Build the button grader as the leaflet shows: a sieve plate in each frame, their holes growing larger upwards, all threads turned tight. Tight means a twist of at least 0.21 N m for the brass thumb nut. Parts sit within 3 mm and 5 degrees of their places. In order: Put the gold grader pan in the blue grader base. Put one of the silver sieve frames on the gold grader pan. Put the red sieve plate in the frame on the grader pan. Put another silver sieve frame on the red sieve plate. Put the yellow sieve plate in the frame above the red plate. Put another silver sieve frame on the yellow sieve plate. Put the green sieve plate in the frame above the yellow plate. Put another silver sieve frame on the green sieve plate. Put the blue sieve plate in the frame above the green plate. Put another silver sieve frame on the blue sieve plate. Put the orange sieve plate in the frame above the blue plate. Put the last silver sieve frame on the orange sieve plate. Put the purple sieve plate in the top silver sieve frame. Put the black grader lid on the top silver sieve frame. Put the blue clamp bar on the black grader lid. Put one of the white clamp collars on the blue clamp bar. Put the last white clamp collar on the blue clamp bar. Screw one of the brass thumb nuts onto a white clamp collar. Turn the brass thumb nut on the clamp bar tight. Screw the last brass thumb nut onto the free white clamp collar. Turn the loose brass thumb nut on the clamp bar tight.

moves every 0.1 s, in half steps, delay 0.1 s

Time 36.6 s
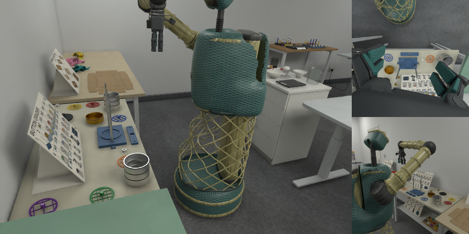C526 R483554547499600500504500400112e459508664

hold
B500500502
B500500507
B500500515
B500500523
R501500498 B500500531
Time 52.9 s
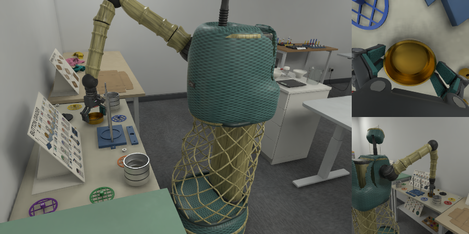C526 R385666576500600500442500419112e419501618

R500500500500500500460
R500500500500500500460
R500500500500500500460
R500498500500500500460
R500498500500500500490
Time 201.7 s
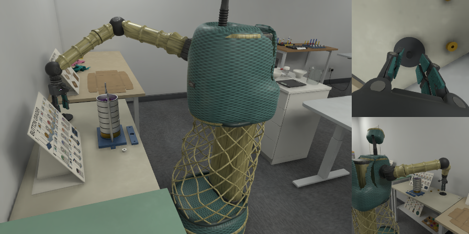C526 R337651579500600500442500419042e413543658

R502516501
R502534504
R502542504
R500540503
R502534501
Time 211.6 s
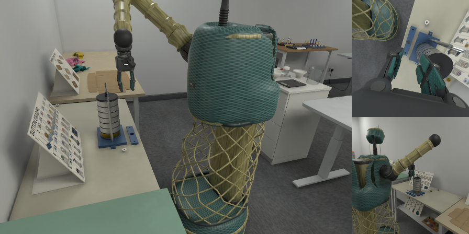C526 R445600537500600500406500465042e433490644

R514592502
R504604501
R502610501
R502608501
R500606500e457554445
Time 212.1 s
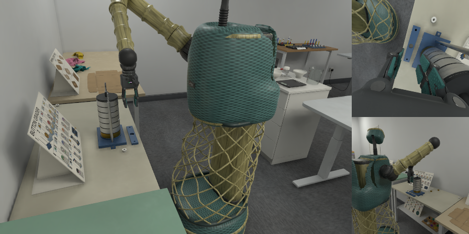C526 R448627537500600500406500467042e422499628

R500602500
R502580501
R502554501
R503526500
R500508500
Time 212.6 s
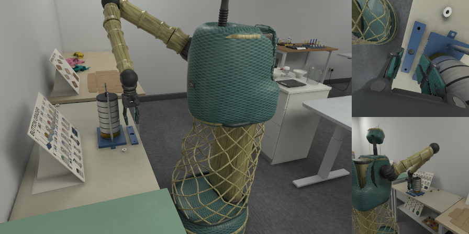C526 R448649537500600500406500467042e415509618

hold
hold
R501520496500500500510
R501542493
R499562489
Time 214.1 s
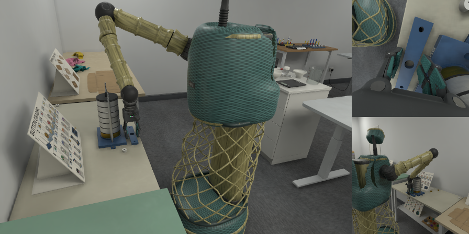C526 R448667535500600500406500467035e409522608

R500500500500500500490
R501500498500500500490
R501498498500500500490
R500492500
R500478500
R501458498
R501430498e520454535
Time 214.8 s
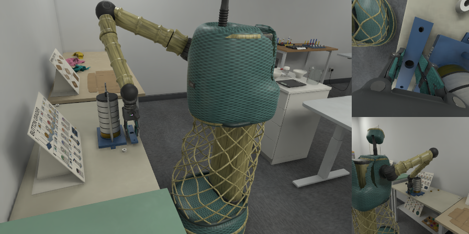C526 R448662535500600500406500467035e410518609

R500408500
R500398500
R501396498
R500398497
R498398499
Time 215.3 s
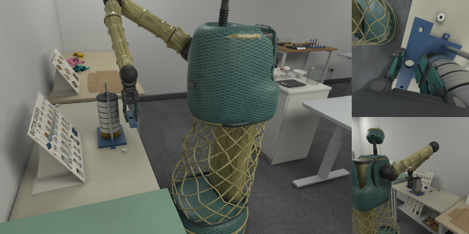C526 R448639535500600500406500467035e417505620

R496398499
R493398496
R485398496
R478400495
R468404494
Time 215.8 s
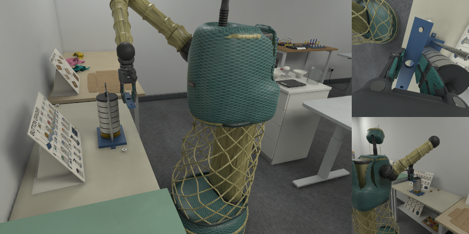C526 R445609534500600500406500467035e430492638

R455410494
R441422489
R434438488
R447468492
R465494494
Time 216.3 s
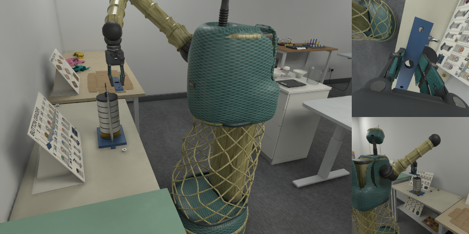C526 R431591532501600500406501467035e433491645

R484504497
hold
hold
hold
hold
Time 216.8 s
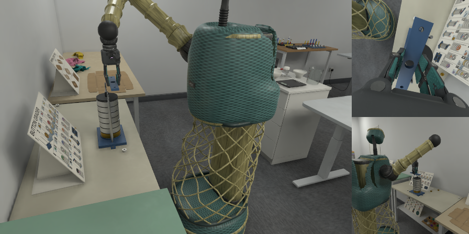C526 R429591532500600500406500467035e432491644

R485500496
R471500494
R461502493
R463504495
R477506496
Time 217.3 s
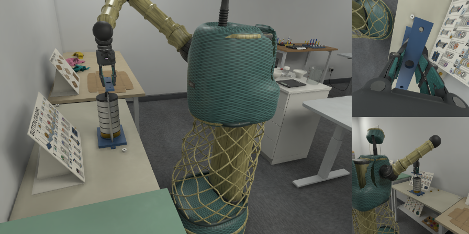C526 R422592531501600500406501467035e430493643

R494512498
R501514498
R501516498
R500516500
R502514501
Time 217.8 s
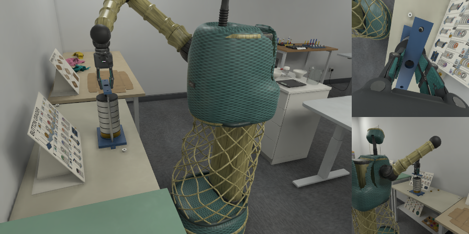C526 R421596531500600500406500467035e429494642

R502508501
hold
R501498498
hold
R501500498
R500510500
R500522500
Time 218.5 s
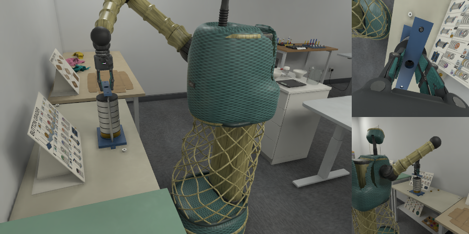C526 R421598531500600500406500467035e428495642

R500530500
R501530498
R501526498
R500520500
R502512501
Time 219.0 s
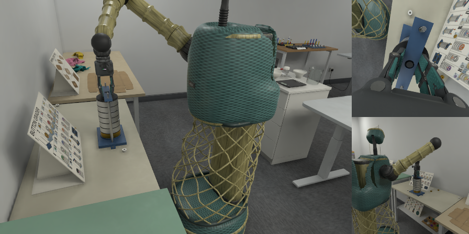C526 R421605531500600500406500467035e426497640

hold
hold
hold
R500500500500500500516
hold
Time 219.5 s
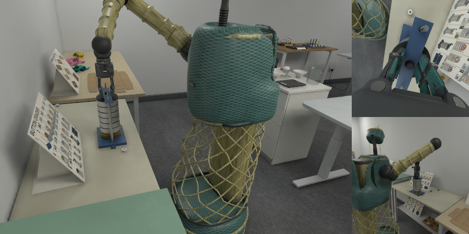C526 R421607531500600500406500467036e426498639

hold
hold
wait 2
R501476498
R501448498
R503420497
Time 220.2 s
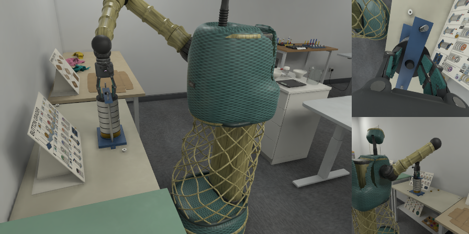C526 R421603531500600500406500467052e427496641

R506404490
R523416467
R543442442
R557480423
R563512417
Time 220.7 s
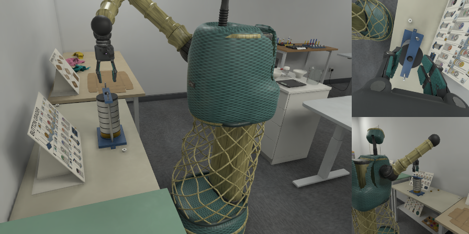C526 R426585525500600500406500467052e432489638

R562540421
R556556427
R550574438
R541588448
R527600465
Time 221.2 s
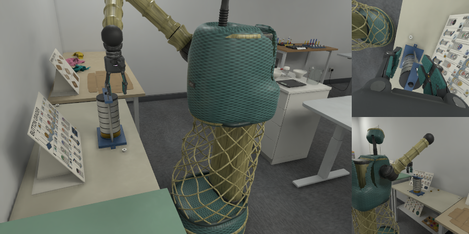C526 R442598503500600501406500467052e429487607

R517608480
R509610492
R504612498
R500610500
R500610500e482542440
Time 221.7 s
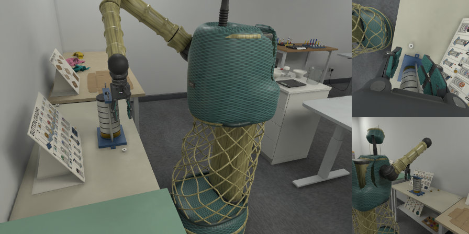C526 R445626499500600500406501467052e422498591

R500608500499502502500e484544439
R502602501e484546445
R502582501
R500556503
R502526501
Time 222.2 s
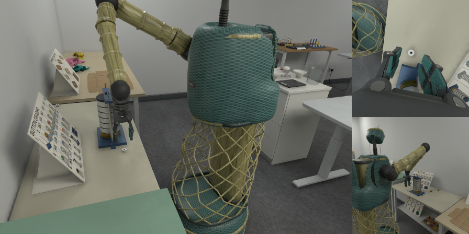C526 R445652499500600500405500468052e418509578

hold
hold
hold
R498514499500500500490
R498532499
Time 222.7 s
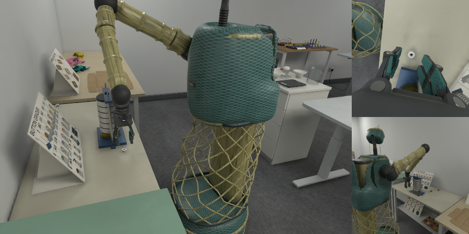C526 R445654499500600500405500467052e418510577

R496544499
R496548499
R498540499
R501528498
R502514501
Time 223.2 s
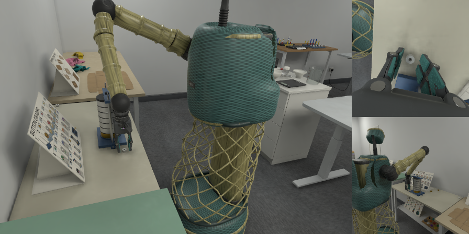C526 R444665499500600500405500467042e416516572

hold
R500498500
hold
R501500498500500500460
R500500500500500500460
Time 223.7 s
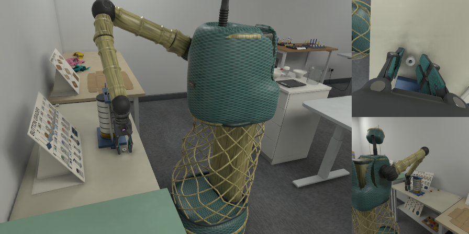C526 R445666499500600500405500467042e416517571

R500500500500500500460
hold
hold
R500498500
R500492500
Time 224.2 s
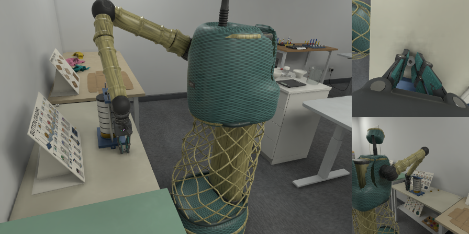C526 R445666499500600500405500467017e416517571

R501476498
R501458498
R500430500
R500408500
R500398500
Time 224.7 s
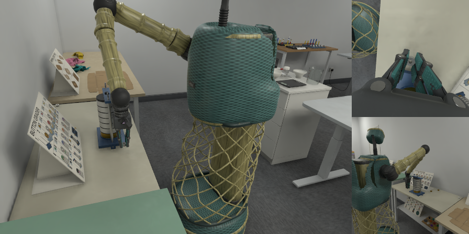C526 R445652499500600500405500467017e418508579

R501396498
R501396498
R500396497e524450549
R498398499e524452549
R497396500
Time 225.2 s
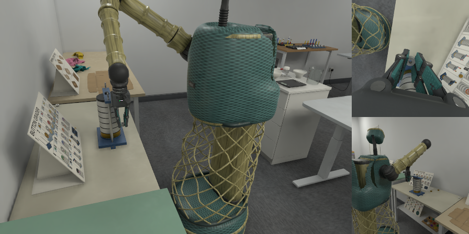C526 R445624499500600500405500467017e424494593

R493396505
R488398511
R479402519
R470408527
R459418539
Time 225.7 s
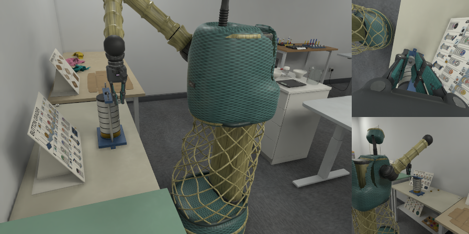C526 R440597503500600500405500467017e429486611

R450428547
R441446555
R439470556
R458502540
R480524517
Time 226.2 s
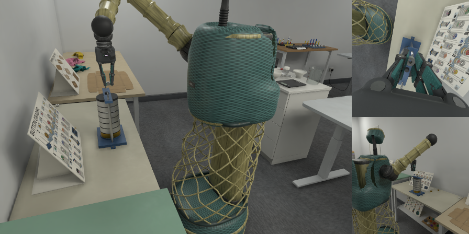C526 R427585516500600499405500467017e430487628

R495524503
R500510500
hold
hold
hold
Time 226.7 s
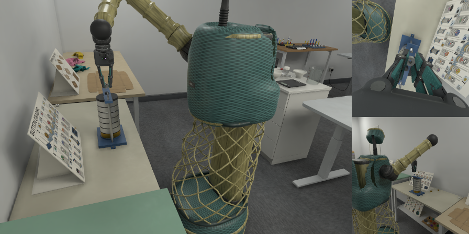C526 R426589517500600500405500467017e429489630

hold
hold
hold
R505512488
R508524478e495498469
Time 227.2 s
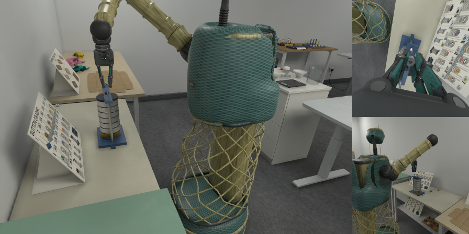C526 R426589516500600500405500468017e429489629

R507528482e495500472
R504524493
R502520501
R499516502
hold
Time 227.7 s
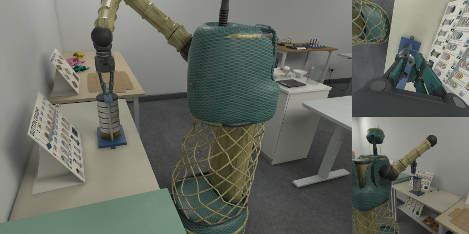C526 R427596514500600500405500467017e427490624

R501504498
hold
hold
R500510500
R501520498
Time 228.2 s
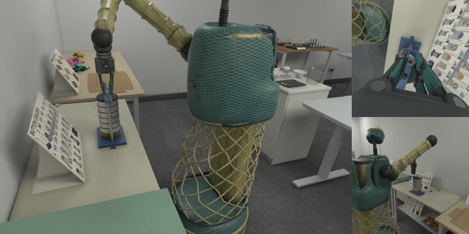C526 R427596514500600500405500467017e427490624

R501526498
R500524500
R500522500
R501518498
R501510498
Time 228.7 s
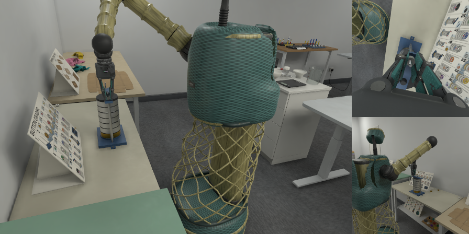C526 R427603514500600500405500467017e425492622

hold
hold
R500500500500500500525
hold
hold
hold
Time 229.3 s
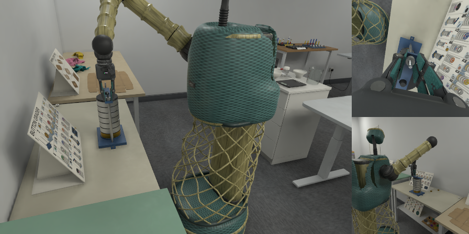C526 R427604514500600500405500467035e425493622

hold
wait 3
R500474500
R496450505
R475438523
R451444545
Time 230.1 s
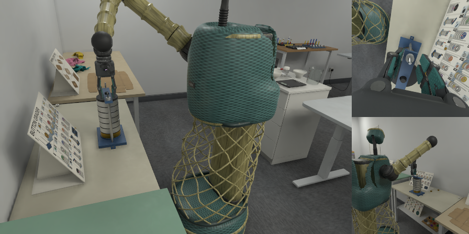C526 R426599514500600500405500467042e427491624

R430472564
R422502573
R418520575
R418526575
R418526575
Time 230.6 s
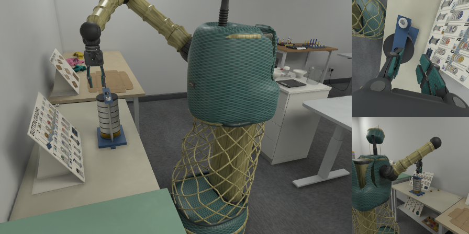C526 R408593531500600500405500467042e428497643

R420526573
R420526576
R420526576
R418528575
R420528573
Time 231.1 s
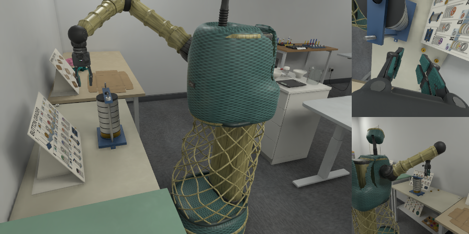C526 R384601553501600500405500468042e427510661

R420526573
R420526573
R420526573
R420526573
R418526575
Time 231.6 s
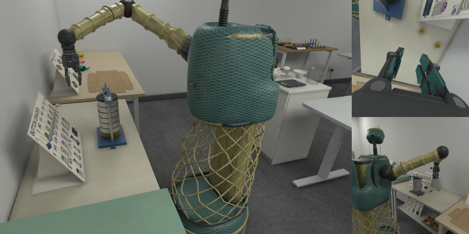C526 R364607571501600500405501468042e427517669

R418524572
R420524573
R420526573
R420526573
R420528573
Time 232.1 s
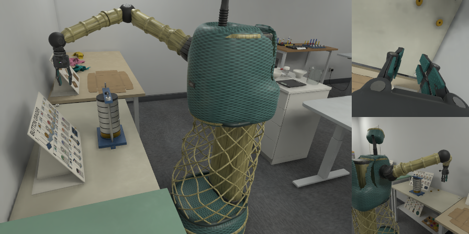C526 R340615594501600500405501468042e425527672

R421532572
R422538570
R423546566
R429556563502498504500
R434568557
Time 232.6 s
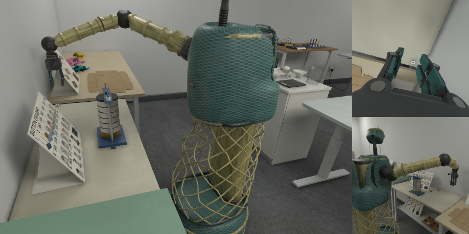C526 R321624611501600500405501468042e421534669

R442578550
R456590536
R471596525
R485582511
R494558500
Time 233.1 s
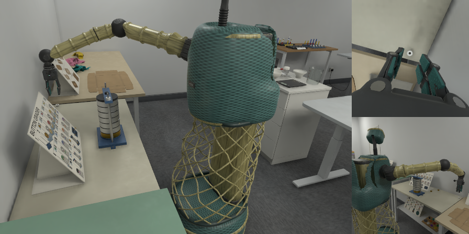C526 R307646624501600500406501467042e414548662

R501528496
hold
hold
hold
R500514500
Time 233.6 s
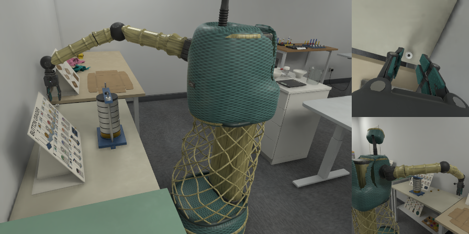C526 R307654624500600500406500467042e413552660

R503528503
R505540504
R505544504
R503538503
R500526500
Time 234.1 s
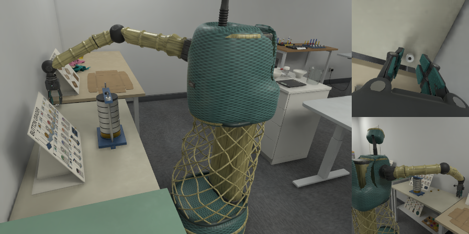C526 R307664625500600500406500467042e412557659

R501512498e498500493
hold
hold
hold
R500498500500500500460
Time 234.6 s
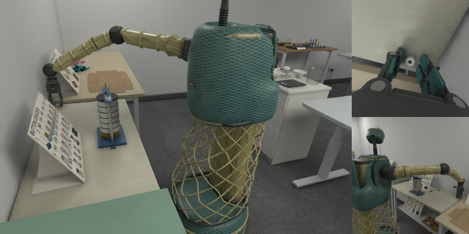C526 R307666625500600500406500467042e411557658

R500498500500500500460
R501498498500500500460
R501498498500500500474
hold
hold
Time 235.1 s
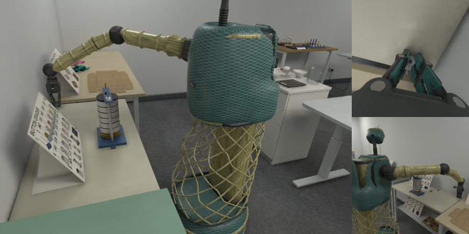C526 R307666625500600500406500467017e411557658

hold
R501496498
R501490498
R501472498
R505452497
R522426487
R538410474
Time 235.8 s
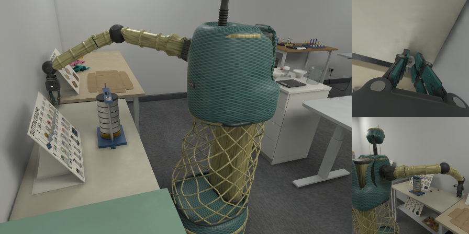C526 R308659625500600500406500467017e413551662

R556410461
R570422452
R578436445500500497500
R583444442
R586448442
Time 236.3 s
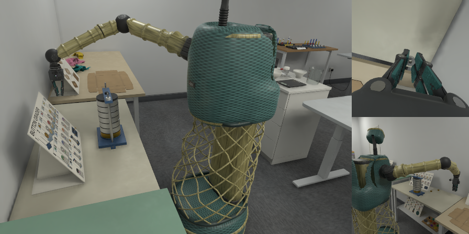C526 R322640615499600500406499467017e421540671

R586448442
R586448439
R586450439
R586450439
R587448440
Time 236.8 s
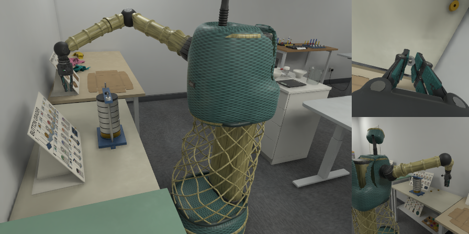C526 R345626600499600500406499467017e428531678

R586448442
R586450442
R587450440
R586450439
R586448439
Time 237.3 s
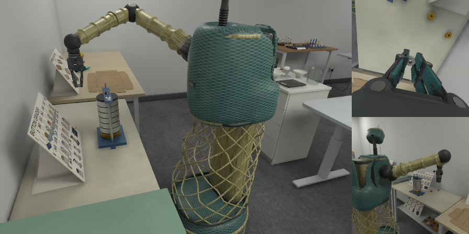C526 R367613585499600500406499467017e433523681

R586448439500500497500
R587448440
R584450441
R584450441
R584450441
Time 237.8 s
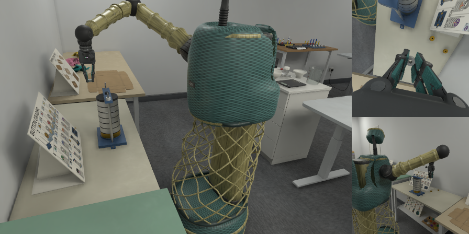C526 R392598568499600500406499467017e435511676

R587450440
R582454444
R563474456
R539492470
R517502486
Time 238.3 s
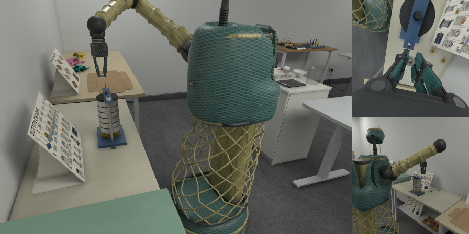C526 R412588555499600501406499467017e436502668

hold
R501498498
hold
hold
R501500498
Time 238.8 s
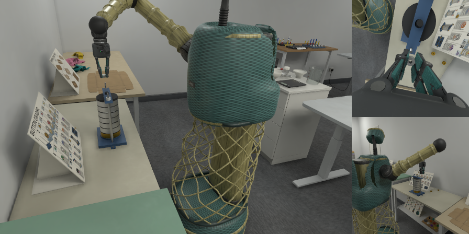C526 R413588554500600500406500467017e436502668

hold
hold
R506512490
R510524482
R507528485
R504524493
